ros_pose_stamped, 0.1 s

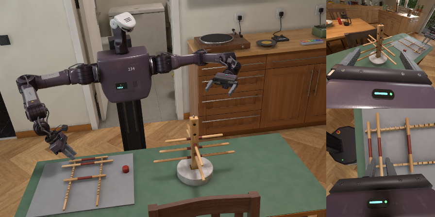R 425 -326 847, 5 52 -85, 100 -9 0, 26. L 430 427 1080, 70 -68 -23, -69 -72 0, 110. Base. Camera 1688 -64 1732, -87 14 -48, 20 98 -7
right_pose: {position: {x: 0.4246, y: -0.3258, z: 0.8467}, orientation: {x: -0.712, y: -0.649, z: -0.201, w: 0.180}}
right_gripper: {position: 0.0262}
left_pose: {position: {x: 0.4298, y: 0.4271, z: 1.0804}, orientation: {x: 0.727, y: -0.292, z: 0.575, w: 0.233}}
left_gripper: {position: 0.1100}
base: {forward: 0.0000, left: 0.0000, turn_left: 0.000}

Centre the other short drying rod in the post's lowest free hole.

right_pose: {position: {x: 0.4242, y: -0.3236, z: 0.8382}, orientation: {x: -0.712, y: -0.649, z: -0.201, w: 0.180}}
left_pose: {position: {x: 0.4297, y: 0.4271, z: 1.0805}, orientation: {x: 0.727, y: -0.292, z: 0.576, w: 0.233}}
